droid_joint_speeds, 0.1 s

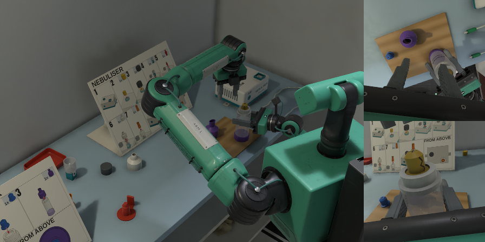R joints 11 5 -15 129 -150 56 -13, 574 -60 951, 79 61 -12, 61 -79 0, 51. L joints 112 16 -96 88 -74 86 63, 595 -16 1057, 11 -5 -99, -15 -99 3, 50. Torso joints 544. Camera -721 915 2139, 70 -39 -60, -48 -88 2

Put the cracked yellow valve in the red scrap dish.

[0.01, -0.01, 0.00, 0.01, -0.01, 0.02, 0.01, 0.63, 0.03, -0.22, 0.05, 0.15, -0.09, -0.13, -0.51, 0.55, -0.006]
